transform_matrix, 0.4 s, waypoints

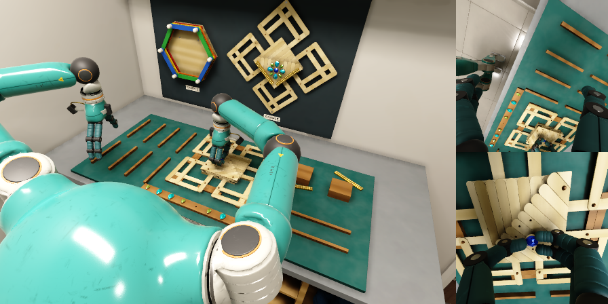R 590 14 852, -1 0 -100, -100 9 1, 11, tips 0 -16 130, 12 12 131, -12 12 131. L 392 338 983, 1 0 -100, 94 33 1, 126, tips 0 88 138, 12 -86 139, -12 -87 139. Base. Camera -162 -289 1507, 75 28 -60, 36 -93 2
right matrix: -0.089 -0.996 -0.005 0.590 -0.996 0.089 0.004 0.014 -0.004 0.006 -1.000 0.852; gripper: 0.011; thumb: 0.000 -0.016 0.130; index: 0.012 0.012 0.131; middle: -0.012 0.012 0.131
left matrix: -0.334 0.942 0.013 0.392 0.943 0.334 0.005 0.338 0.000 0.013 -1.000 0.983; gripper: 0.126; thumb: 0.000 0.088 0.138; index: 0.012 -0.086 0.139; middle: -0.012 -0.087 0.139
base: 0.000 0.000 0.000

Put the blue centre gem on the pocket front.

right matrix: -0.081 -0.997 0.003 0.590 -0.997 0.081 0.001 0.014 -0.001 -0.003 -1.000 0.849; gripper: 0.007; thumb: 0.000 -0.014 0.129; index: 0.012 0.010 0.130; middle: -0.012 0.010 0.130
left matrix: -0.334 0.942 0.012 0.392 0.943 0.334 0.005 0.338 0.000 0.013 -1.000 0.983
